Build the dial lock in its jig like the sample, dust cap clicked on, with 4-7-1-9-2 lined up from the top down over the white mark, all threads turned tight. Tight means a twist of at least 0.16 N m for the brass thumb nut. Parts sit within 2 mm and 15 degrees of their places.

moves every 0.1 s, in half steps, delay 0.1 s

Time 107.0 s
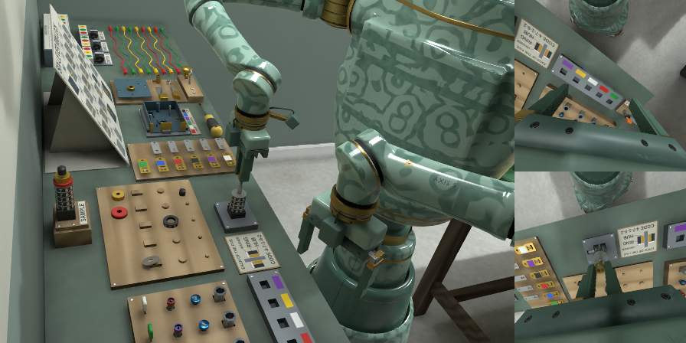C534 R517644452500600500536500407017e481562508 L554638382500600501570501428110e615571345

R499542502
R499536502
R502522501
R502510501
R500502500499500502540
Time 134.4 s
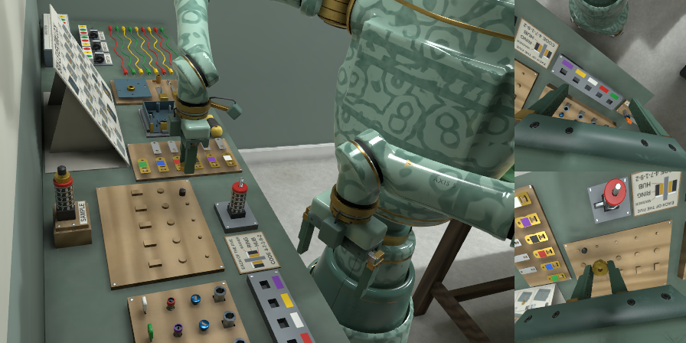C534 R490643453499600500536500407027e482556518 L554638382500600501570501428110e615571345

R604484494
R591492496
R571500497
R543506498
R522508499
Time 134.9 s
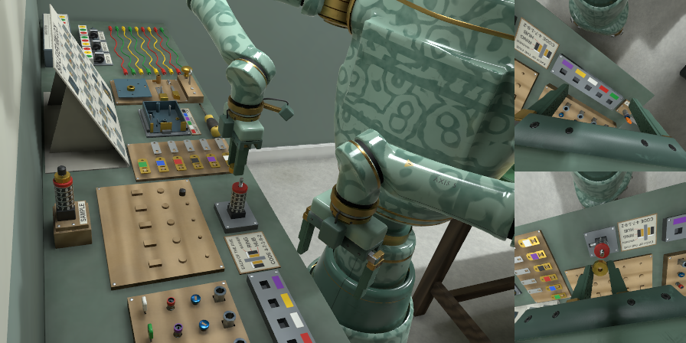C534 R514640452500600500536501407027e481553508 L554638382500600501570501428110e615571345

R508506501498500499500
hold
hold
hold
R500506500
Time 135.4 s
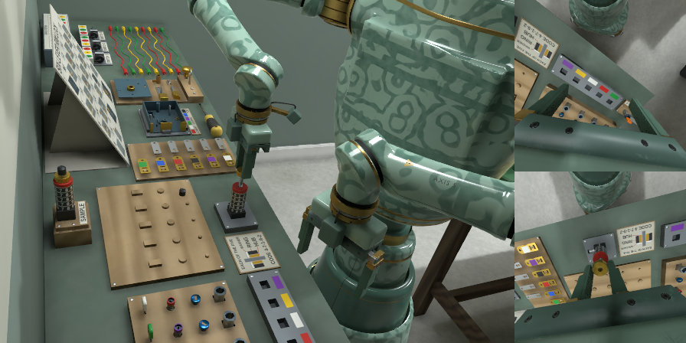C534 R517641452500600500536500407027e481554507 L554638382500600501570501428110e615571345

R500516500
R500522500
R502522501
R500520500
R501518503
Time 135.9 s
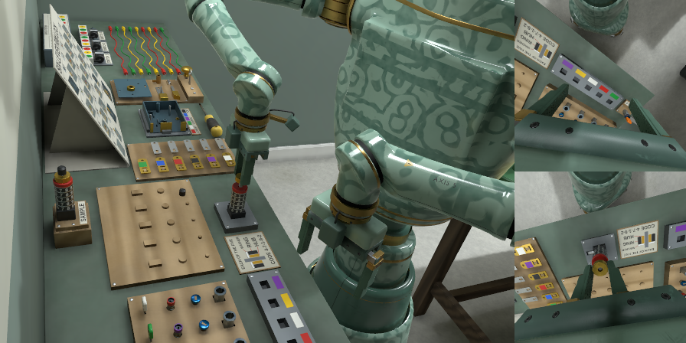C534 R517646452500600500536500407027e481557505 L554638382500600501570501428110e615571345

R500512500
hold
hold
hold
R501500503500528500500
R501500503500554500500
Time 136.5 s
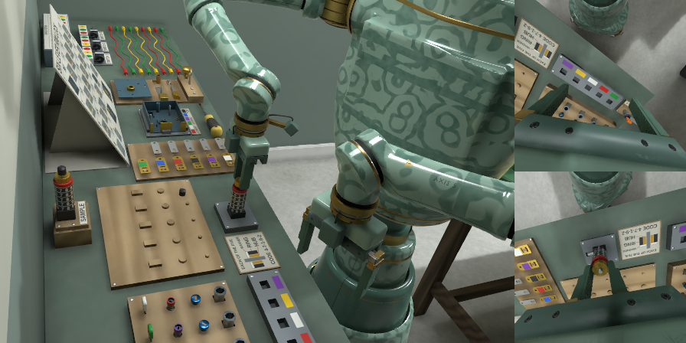C534 R517648452500600500536500407027e481559505 L554638382500600501570501428110e615571345

R502500501500564500500
R500500500500562500500
R500500500500552500500
R500500500500542500500
R500500500500524500500
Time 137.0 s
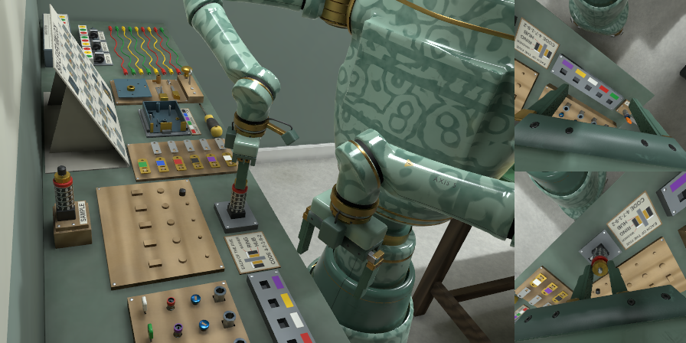C534 R517648452500600500486500401027e481559505 L554638382500600501570501428110e615571345

hold
hold
R500500500500500500510
hold
hold
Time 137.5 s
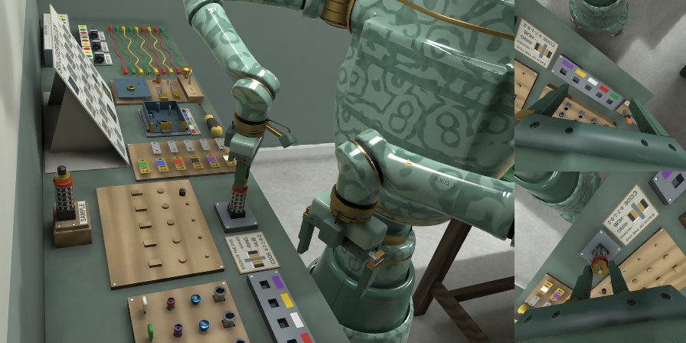C534 R517648452500600500476500403037e481559505 L554638382500600501570501428110e615571345

hold
R502498501499496502500
R502498501500472500500
R502500501500444500500
R500500500500414500500e499494497
R499500502500392500500
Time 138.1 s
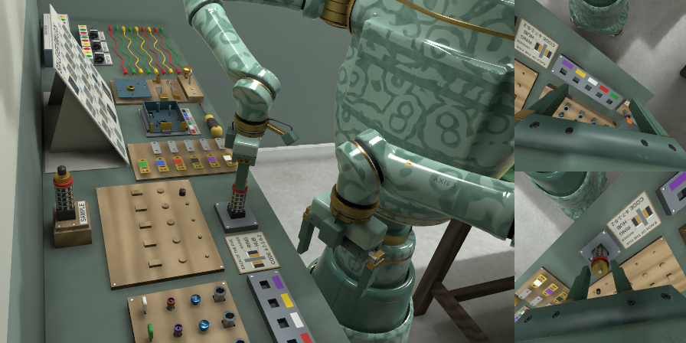C534 R517648452500600500495500400037e481559505 L554638382500600501570501428110e615571345

R499498502500380500500
R502498501501378498500
R502500501503380499500
R502500501502378501500
R500500500500378500500
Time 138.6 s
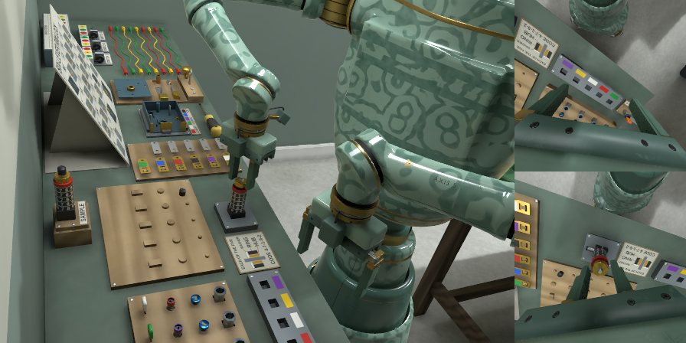C534 R517648452500600500584500445037e481559505 L554637382500600501570501428110e615571345

R499500502500378500500
R501500503500380500500e501496498
R502498501500378500500
R500498500500378500500
R500500500502378501500
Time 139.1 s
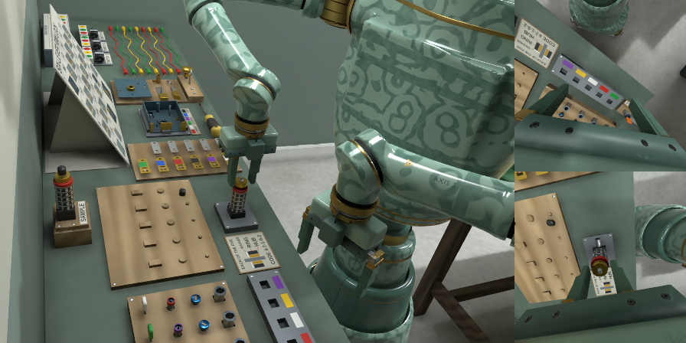C534 R517648452500600500587500550037e481558505 L554637382500600501570501428110e615571345

R500500500502378501500
R500500500500378500500
R502498501501378498500
R502498501501380498500
R500498500500378500500
